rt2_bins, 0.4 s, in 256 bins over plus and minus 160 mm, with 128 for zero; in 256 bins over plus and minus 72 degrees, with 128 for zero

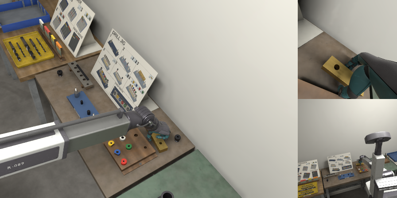R 816 110 22, -10 0 -99, 99 -1 -10, 56, tips 15 12 122, 24 83 123, 6 83 123, -9 32 78, -19 32 71. Base. Camera 361 -523 1093, 36 59 -72, 89 -44 9

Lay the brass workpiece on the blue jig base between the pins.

0 128 128 126 128 128 128 157 128 137 128 128 119 128 128 119 128 128 128 128 128 128 128 128 128 128
